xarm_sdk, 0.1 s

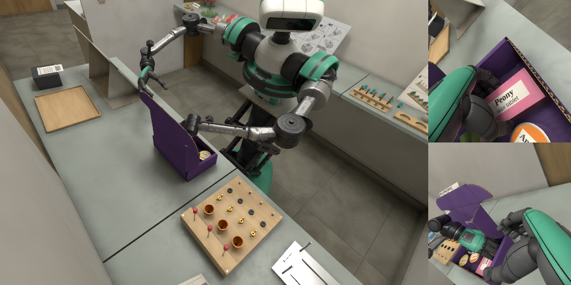R 499 -245 1011, -15 93 -35, 99 17 1, 66, tips 15 6 125, 21 87 126, 4 87 125, -12 87 122, -28 90 109. L 531 -61 846, 7 2 -100, 3 100 2, 52, tips 15 -13 125, 21 -81 126, 4 -80 125, -12 -80 122, -27 -75 109. Base. Camera 903 476 1574, -51 -45 -73, -74 67 11
right.set_servo_cartesian([499.5, -245.3, 1010.8, 178.3, -69.7, 101.2])
right.set_gripper_position(586)
right.move_thumb(14.5, 5.9, 124.6)
right.move_index(20.7, 86.7, 125.5)
right.move_middle(3.7, 87.3, 125.2)
right.move_ring(-12.1, 87.5, 122.0)
right.move_little(-28.0, 89.5, 109.2)
left.set_servo_cartesian([530.6, -60.8, 846.3, 178.7, 4.1, 178.0])
left.set_gripper_position(464)
left.move_thumb(15.4, -13.2, 124.5)
left.move_index(21.4, -80.7, 125.6)
left.move_middle(4.1, -80.5, 125.3)
left.move_ring(-12.1, -80.1, 121.5)
left.move_little(-27.0, -74.8, 109.0)
base.move(0.0, 0.0, 0.0)

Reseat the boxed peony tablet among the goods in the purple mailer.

right.set_servo_cartesian([499.3, -245.5, 1011.1, 178.3, -69.7, 101.3])
right.set_gripper_position(589)
right.move_thumb(15.2, 5.8, 124.4)
right.move_index(20.7, 86.9, 125.5)
right.move_middle(3.7, 87.1, 125.2)
right.move_ring(-12.1, 87.7, 122.0)
right.move_little(-27.7, 89.2, 109.3)
left.set_servo_cartesian([530.6, -61.0, 846.5, 178.5, 4.1, 177.9])
left.set_gripper_position(467)
left.move_thumb(15.3, -12.5, 124.5)
left.move_index(21.4, -81.7, 125.6)
left.move_middle(4.1, -81.5, 125.3)
left.move_ring(-12.1, -81.1, 121.5)
left.move_little(-27.0, -75.1, 109.0)
base.move(0.2, 0.0, 0.0)
